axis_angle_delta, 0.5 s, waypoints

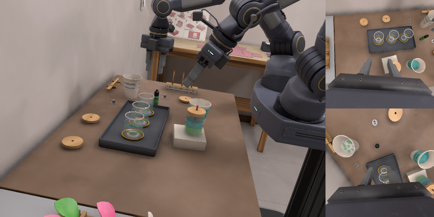R 570 48 164, 0 0 -100, -96 29 0, 40. L 429 330 230, 47 -10 -88, -20 -98 0, 45. Base. Camera 420 1112 462, 9 -92 -39, -98 -14 12

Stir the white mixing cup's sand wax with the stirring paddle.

right position: 5.6 -8.1 -1.4; rotation: -0.01 -0.84 0.54 9.9; gripper: 2.1
left position: 0.0 0.0 0.0; rotation: 0.45 -0.89 -0.03 0.1
